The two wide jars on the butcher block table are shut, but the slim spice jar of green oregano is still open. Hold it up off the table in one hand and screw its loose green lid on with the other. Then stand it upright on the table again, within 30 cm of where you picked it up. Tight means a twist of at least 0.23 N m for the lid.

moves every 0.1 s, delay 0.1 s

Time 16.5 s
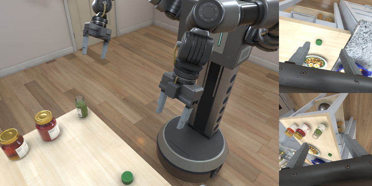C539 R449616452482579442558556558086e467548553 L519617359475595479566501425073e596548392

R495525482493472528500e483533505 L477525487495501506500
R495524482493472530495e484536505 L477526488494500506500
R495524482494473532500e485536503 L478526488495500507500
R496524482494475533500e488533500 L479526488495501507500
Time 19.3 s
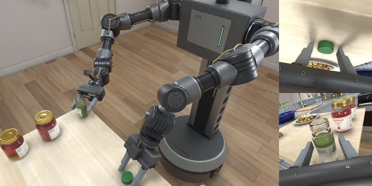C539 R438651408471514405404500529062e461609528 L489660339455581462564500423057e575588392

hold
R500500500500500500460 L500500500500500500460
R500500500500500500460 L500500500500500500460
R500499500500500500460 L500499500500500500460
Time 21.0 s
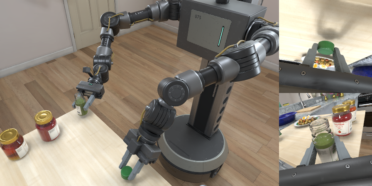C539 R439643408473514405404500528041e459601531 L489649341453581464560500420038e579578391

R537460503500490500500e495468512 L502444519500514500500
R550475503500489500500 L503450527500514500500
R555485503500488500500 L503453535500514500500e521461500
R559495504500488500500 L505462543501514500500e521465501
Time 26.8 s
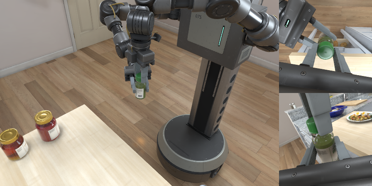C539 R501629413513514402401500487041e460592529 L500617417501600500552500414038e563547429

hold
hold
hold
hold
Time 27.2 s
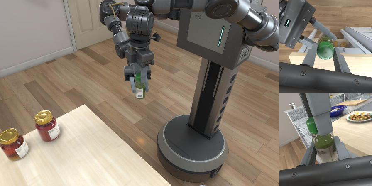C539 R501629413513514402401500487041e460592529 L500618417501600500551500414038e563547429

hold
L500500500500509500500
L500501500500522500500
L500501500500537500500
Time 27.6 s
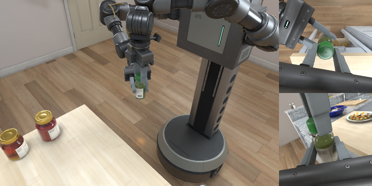C539 R501629413513514402401500487041e460592529 L500618417501600500541500409038e564546429

L501501500500548500500
L500501500500554500500
L500500500500556500500
L500500500500556500500
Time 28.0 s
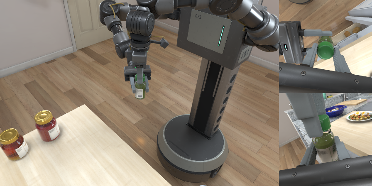C539 R501629413513514402401500487041e460592529 L500618417501600500475500403038e566543430

L500501500500557500500
L501502500500556500500
L501501500500556500500
L500500500500556500500
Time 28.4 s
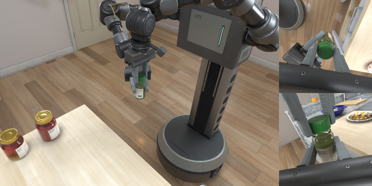C539 R501629413513514402401501487041e460592529 L500618417500600500415500447038e568539432

L500500500500556499500
L500501500500556499500
L500502500500557499500
L501501500500557500500
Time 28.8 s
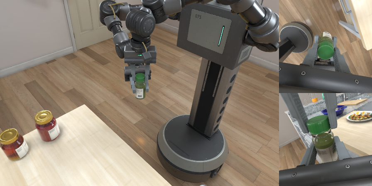C539 R501629413513514402401501487041e460592529 L500618417501600500402500520038e569537434

L501501500500556500500
L501501499500556500500
L500501499500556499500
L500501499500556499500
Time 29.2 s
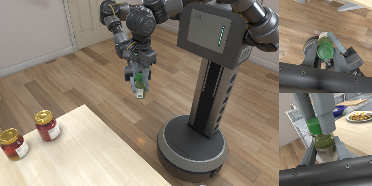C539 R501629413513514402401501487041e460592529 L500618417500600501442500581038e569537434

L500501500499556499500
L500501500499557500500
L500501500499557500500
L500501499500556500500
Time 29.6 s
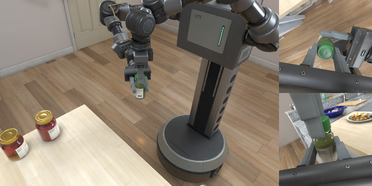C539 R501629413513513402401500487041e460592529 L500618417501600500514500599038e569537434

L500501499500552500500
L500501499499544500500
L500501499499535500500
L500501500499527500500
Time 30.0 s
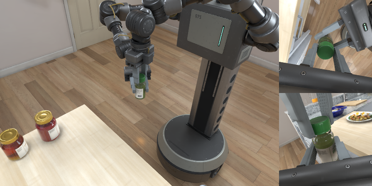C539 R501629413513513402401500487041e460592529 L500618417501600500568499573038e569537434

L500501500499518500500
L500501500499509500500
hold
hold
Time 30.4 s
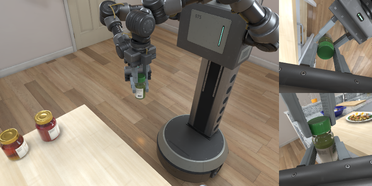C539 R501629413512513402401500488041e460592529 L500618417501600500579499562038e569537434

L500501500499501500528
hold
hold
hold
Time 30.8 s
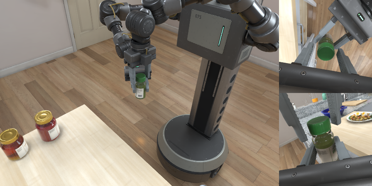C539 R501629413513514402401500486041e460592529 L500619417501600500579499561066e568537434

L500497500
L501487500
R497500500 L503475500
R486500499500501500500 L510466503e511486503
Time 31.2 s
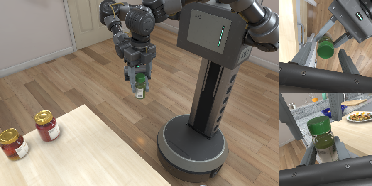C539 R500629413513514402401500487041e460592529 L500615417501600499579500561066e569535435

R472501498500503500500 L520464507e518481498
R456501497500507500500 L533472512e528477489
R446502496500511500500 L540480513e534475484
R441502496500513500500 L539488512
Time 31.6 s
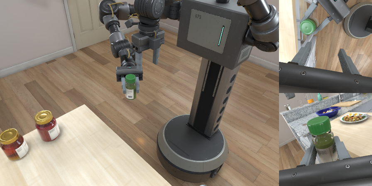C539 R486629412506514401400500494041e459592532 L511604421500600499579500561066e579527432

R440501496500514500500 L532491510
R441502497500513500500 L518496506
R440503497500513500500e499502501 L507498503
R440507497500513500500e500503497
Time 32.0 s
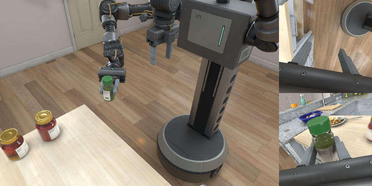C539 R463630410489514402401500512041e458593534 L519601423500600499579500561066e587522429

R442511496500513500500
R450523497500511500500
R459531497500509500500
R472538499500506500500
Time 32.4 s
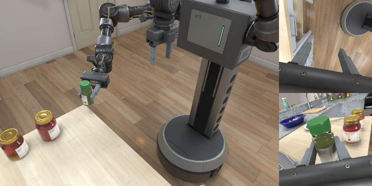C539 R442638409474514404403500526041e459599532 L519601423501600499579500561066e587522429

R485537499
R494529500
R498519500
R500508500
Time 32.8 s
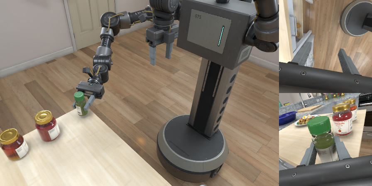C539 R438650408472514405404501528041e461608529 L519601423501600499579500561066e586522429

hold
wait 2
R500500500
R500502500
R500504500
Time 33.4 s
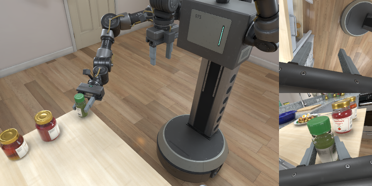C539 R438651408472514405404500528041e461609529 L519601423501600499579500561066e586522429

R501505500
R501504500
R500500500
hold
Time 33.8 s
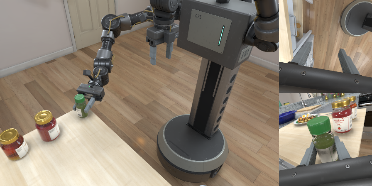C539 R438651408472514405404500528041e461609528 L519601423501600499579500561066e586522429

hold
hold
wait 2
R501500500500500500534
hold
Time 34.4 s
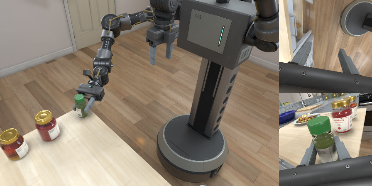C539 R438651408472514405404500528041e461609528 L519601423501600499579500561066e586522429

hold
hold
hold
hold
